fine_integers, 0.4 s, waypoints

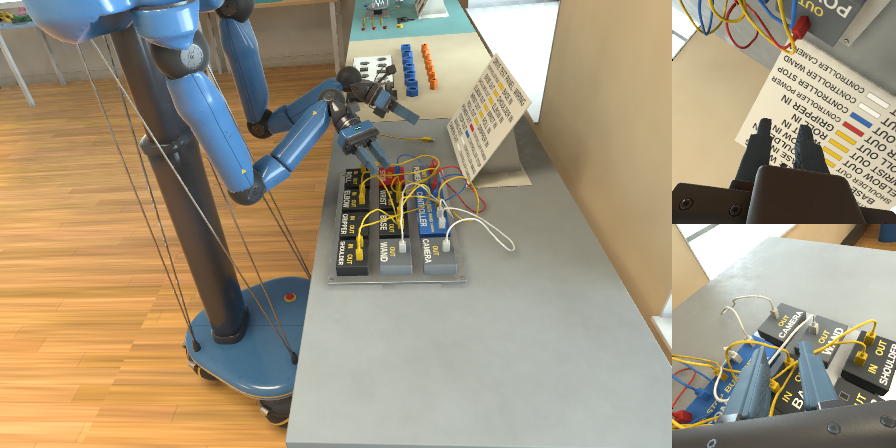R 469 -121 199, 55 -67 -50, -77 -64 0, 30. L 569 146 197, 84 -22 -50, 1 92 -40, 26. Base. Camera 498 -1167 807, -12 79 -60, 99 8 -9
46911,-12131,19854,21766,-10189,12542,2974,56935,14647,19653,-2312,21145,-4433,2571,0,0,0

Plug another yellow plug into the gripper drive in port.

46844,-11862,19942,21869,-10264,12465,2974,56865,14913,19648,-2327,21139,-4467,2571,-981,5133,35
